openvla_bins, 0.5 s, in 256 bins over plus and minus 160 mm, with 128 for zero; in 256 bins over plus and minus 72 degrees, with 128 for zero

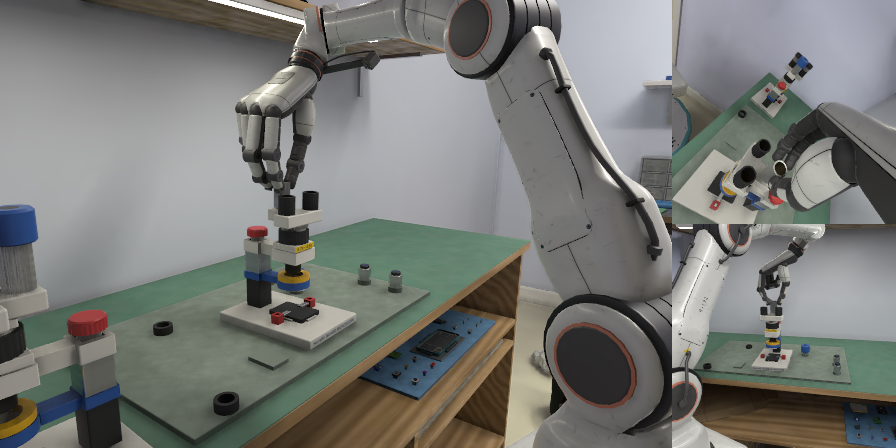R -92 -77 805, -5 97 23, -57 16 -81, 19, tips 22 46 176, 33 87 178, 9 85 177, -14 57 90, -30 57 81. Base. Camera 359, 1 -98 -21

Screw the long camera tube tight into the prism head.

130 128 129 124 197 144 8 128 128 128 128 128 128 128 128 128 128 129 123 127 129 124 128 128 128
